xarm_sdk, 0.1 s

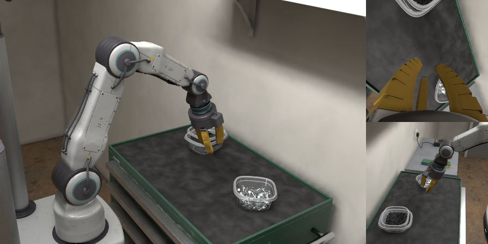R 516 14 129, 34 1 -94, 91 -26 33, 34. Camera -235 -910 754, 51 75 -42, 83 -55 3
arm.set_servo_cartesian([516.5, 14.3, 129.2, 160.8, -5.6, 75.9])
arm.set_gripper_position(289)

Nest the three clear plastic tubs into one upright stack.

arm.set_servo_cartesian([500.8, -45.9, 128.1, 161.3, -6.4, 65.9])
arm.set_gripper_position(277)
